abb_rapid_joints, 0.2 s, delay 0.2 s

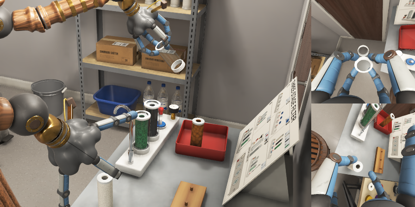R joints 86 52 -137 109 40 -30 81, 496 -145 1011, 37 53 -77, 82 -57 0, 56, tips 0 -38 178, 146 0 158, 0 38 179, -146 0 157. L joints 46 -12 -15 120 0 -68 100, 552 498 1127, 56 31 -77, 63 -76 16, 47, tips 0 34 178, 31 0 177, 0 -33 178, -36 0 178. Torso joints 725. Camera 708 -838 1564, -11 88 -46, 99 15 4
T_ROB_R: MoveAbsJ [85.7,51.6,-136.7,108.7,40.5,-30.3,81.4], vmax, fine, tool0;
T_ROB_R: g_MoveTo 56.1;
T_ROB_R: Set_thumb [0.0,-37.8,178.4];
T_ROB_R: Set_index [145.9,-0.2,157.7];
T_ROB_R: Set_middle [-0.2,37.9,178.9];
T_ROB_R: Set_ring [-145.9,-0.3,157.5];
T_ROB_L: MoveAbsJ [46.1,-12.4,-14.5,119.8,-0.2,-67.8,100.2], vmax, fine, tool0;
T_ROB_L: g_MoveTo 47.4;
T_ROB_L: Set_thumb [0.0,33.6,178.0];
T_ROB_L: Set_index [31.4,0.5,177.4];
T_ROB_L: Set_middle [0.1,-33.3,177.6];
T_ROB_L: Set_ring [-35.7,0.2,178.3];
Set_torso [725.1];

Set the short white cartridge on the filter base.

T_ROB_R: MoveAbsJ [85.6,50.9,-137.5,106.7,40.5,-28.7,80.6], vmax, fine, tool0;
T_ROB_R: Set_thumb [0.0,-37.9,178.4];
T_ROB_R: Set_index [145.8,-0.2,157.8];
T_ROB_R: Set_middle [0.0,38.3,178.9];
T_ROB_R: Set_ring [-145.3,-0.3,158.1];
T_ROB_L: g_MoveTo 32.5;
T_ROB_L: Set_thumb [-2.0,-2.3,155.6];
T_ROB_L: Set_index [-9.7,2.4,151.4];
T_ROB_L: Set_middle [-2.9,15.3,142.8];
T_ROB_L: Set_ring [16.2,2.3,140.3];
